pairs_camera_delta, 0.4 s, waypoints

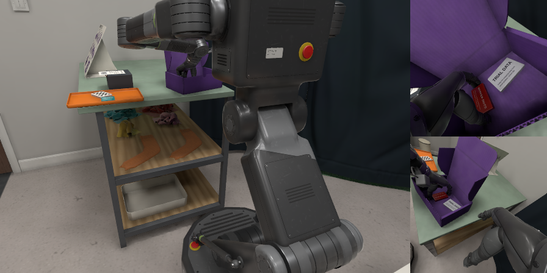R 162 -430 1268, -12 96 27, -89 -22 40, 96, tips 15 -12 123, 24 104 125, 6 107 125, -10 40 66, -21 39 59. L -83 -255 1209, -3 89 45, 62 37 -70, 78, tips 15 0 124, 24 -94 126, 6 -91 125, -10 -42 57, -21 -40 52. Base. Camera 1148, 2 -90 -44

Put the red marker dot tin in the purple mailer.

R: position x=+0 y=+0 z=+0 rotation rx=-0.2 ry=+0.0 rz=+0.2 thumb thumb_x=+0 thumb_y=+1 thumb_z=+0 index index_x=+0 index_y=+1 index_z=+0 ring ring_x=+0 ring_y=+0 ring_z=+0 little little_x=+0 little_y=+0 little_z=+0 | L: position x=+0 y=-19 z=-10 rotation rx=-0.2 ry=+0.0 rz=-0.1 grip=+4 thumb thumb_x=+0 thumb_y=+0 thumb_z=+0 index index_x=+0 index_y=+0 index_z=+0 middle middle_x=+0 middle_y=-7 middle_z=+1 ring ring_x=+0 ring_y=+2 ring_z=+8 little little_x=+0 little_y=+1 little_z=+4 | base forward=+0 left=+0 turn_left=+0.0
